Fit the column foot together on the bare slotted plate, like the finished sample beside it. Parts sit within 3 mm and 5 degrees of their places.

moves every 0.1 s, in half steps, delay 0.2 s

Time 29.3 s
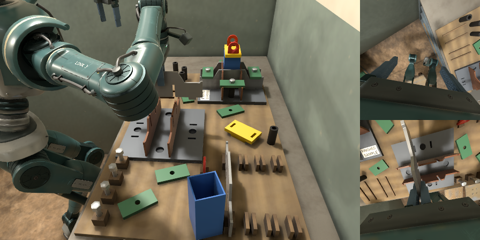C537 R483591421500600500488500401006e476553348 L426571520499600500568500427110e359528553

hold
R500498500
hold
hold
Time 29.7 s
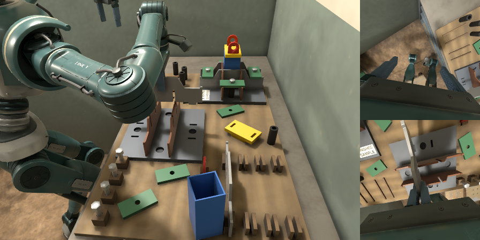C537 R483595421500600500488500401006e475553347 L426571520499600500568500427110e359528553

hold
R500498500502500498500
R500504502
R500514500
R498524500
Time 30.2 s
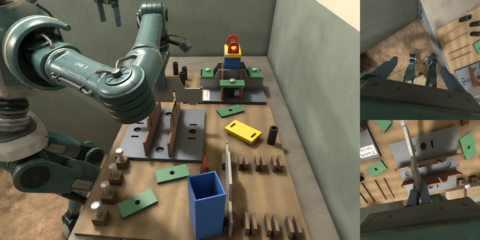C537 R483596421501600501488501401006e475554347 L426571520499600500568500427110e359528553

R498540500
R498552500
R500554500
R500550500
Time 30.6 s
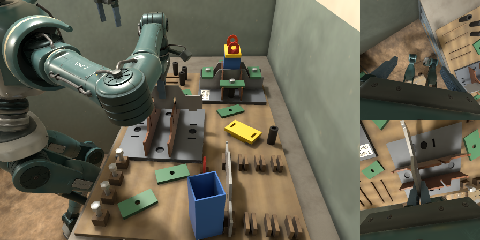C537 R483605421501600501488501401006e474555346 L426571520499600500568500427110e359528553

R498542500
R498532500
R498520500
R498512500500500502500
